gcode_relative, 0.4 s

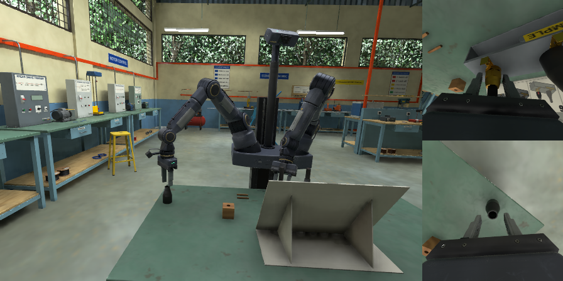R 418 -551 106, 0 0 -100, -74 -67 0, 50. L 413 -18 99, 43 -23 -87, 47 88 0, 46. Base. Camera 1428 -295 515, -98 -5 -19, -6 100 3

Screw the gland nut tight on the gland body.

T1 G91 G1 X-0.3 Y-0.4 Z-0.1
T2 G91 G1 X1.5 Y-2.1 Z0.2 A0.2 B-0.2 C39.2 S45.7
